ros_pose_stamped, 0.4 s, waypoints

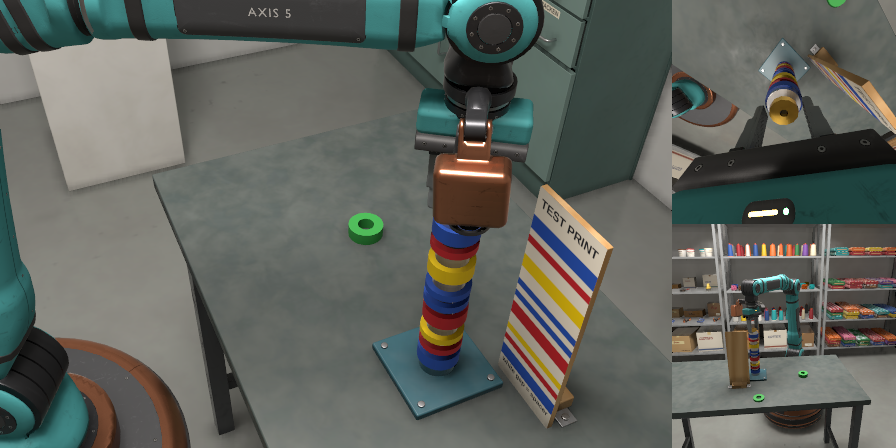R 566 -386 295, 0 0 -100, 74 -67 0, 50. Camera 119 -851 812, 39 64 -66, 85 -52 1
pose: {position: {x: 0.5662, y: -0.3860, z: 0.2948}, orientation: {x: -0.915, y: -0.403, z: 0.000, w: 0.002}}
gripper: {position: 0.0497}

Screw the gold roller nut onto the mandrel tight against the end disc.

pose: {position: {x: 0.5662, y: -0.3867, z: 0.2946}, orientation: {x: -0.642, y: -0.767, z: 0.000, w: 0.002}}
gripper: {position: 0.0502}
